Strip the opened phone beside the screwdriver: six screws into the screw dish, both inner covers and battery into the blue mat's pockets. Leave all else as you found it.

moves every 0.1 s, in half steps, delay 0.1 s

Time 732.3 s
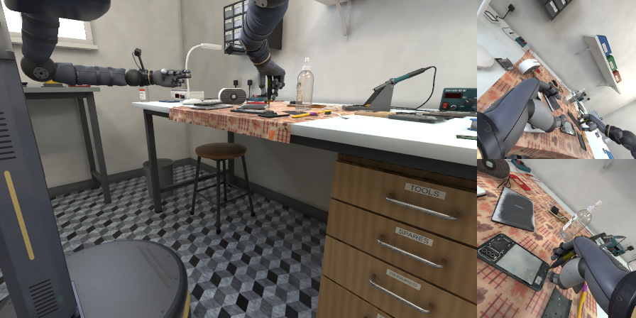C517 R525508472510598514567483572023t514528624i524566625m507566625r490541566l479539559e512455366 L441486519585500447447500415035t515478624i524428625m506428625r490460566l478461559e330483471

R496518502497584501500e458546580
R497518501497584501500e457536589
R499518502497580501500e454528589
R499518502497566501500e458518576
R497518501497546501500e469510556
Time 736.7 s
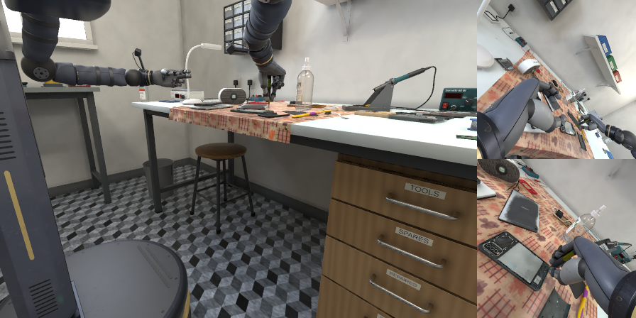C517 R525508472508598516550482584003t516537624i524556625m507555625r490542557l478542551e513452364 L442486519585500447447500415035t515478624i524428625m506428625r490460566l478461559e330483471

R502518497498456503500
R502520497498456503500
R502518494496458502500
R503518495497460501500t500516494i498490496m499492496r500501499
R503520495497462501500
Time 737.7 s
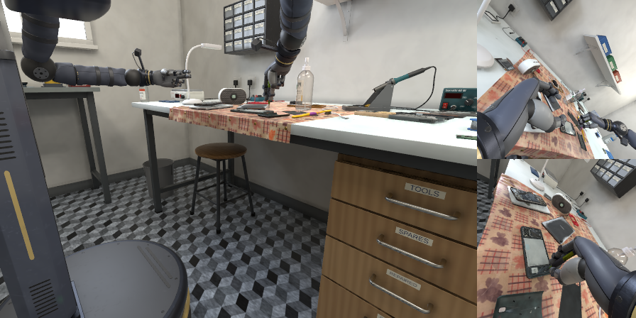C517 R526508472495598516477483596002t515537624i525556625m506554624r490543556l478542551e519441369 L441486520585500447447500415035t515478624i524428625m506428625r490460566l478461559e330483471

R501518498497468501500
R501518498497474501500
R499518497497478501500
R499518497497482501500
R499518497497486501500
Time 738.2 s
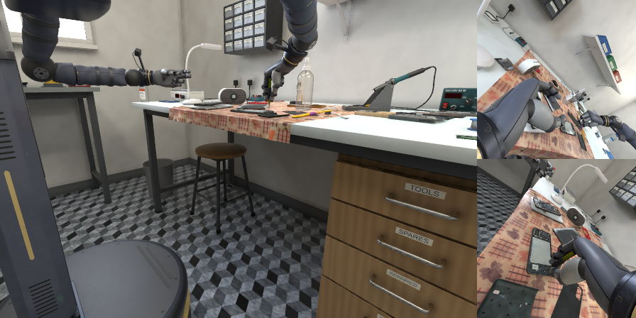C517 R527508472490598514452483586002t515537624i525556625m506554624r490543556l478542551e517444376 L442486520585500447447500415035t515478624i524428625m506428625r490460566l478461559e330483471

hold
hold
Ri497489496m500494498
hold
hold
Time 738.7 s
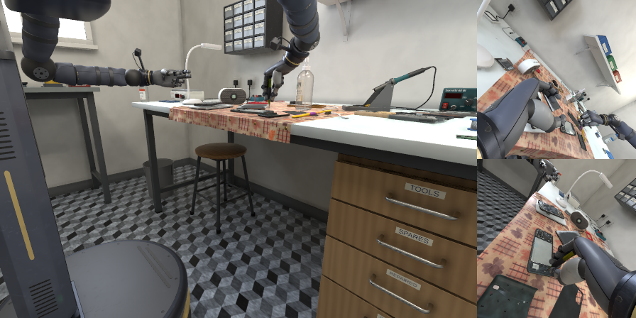C517 R527508472489598514447483583002t515537624i525555625m506554624r490543556l478542551e517444378 L442486520585500447447500415035t515478624i524428625m506428625r490460566l478461559e330483471

Rt501514495i497490496
Rt501513496i497491497m500494498
Rt501509497i498494497m500496498
Rt500503499i499498499m500499499
Rt500499500i500501500m500501500
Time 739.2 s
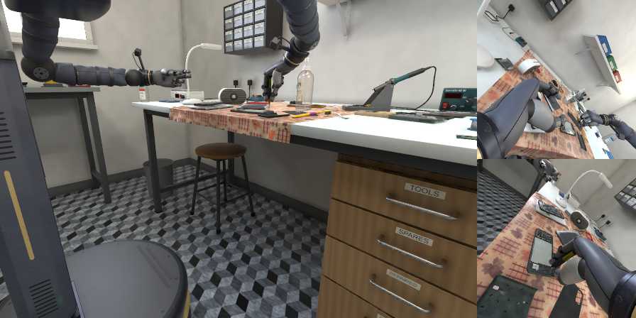C517 R527508472489598514447483583003t514537624i524555625m506554625r490543556l478542551e517444378 L441486520585500447447500415035t515478624i524428625m506428625r490460566l478461559e330483471

Rt500498500i500502500m500502500
Rt500497500i500503500m500503500
Rt500496500i500504500m500505500
Rt500493500i500509500m500511500r500498504l500499504
Rt501495500m500510500r500499504l500499503
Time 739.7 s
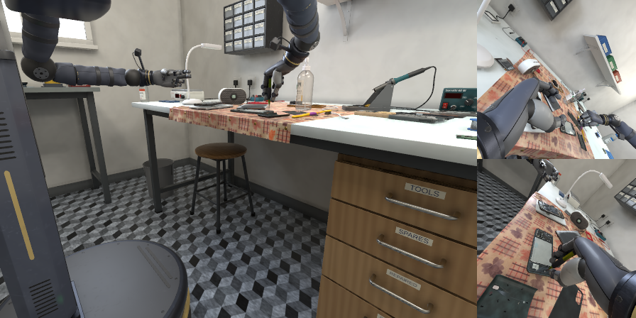C517 R527508472489598514447483583010t514533624i525559625m506558625r490543556l478542551e517444378 L442486520585500447447500415035t515478624i524428625m506428625r490460566l478461559e330483471

Ri499505500m500506500r500498507l501498506
Ri499501500m500501500l500499503
R499518497498502499500r500499505l500500503
R500518496498518499500r500500502l500500502
R499518494497536501500r500500502e506494461
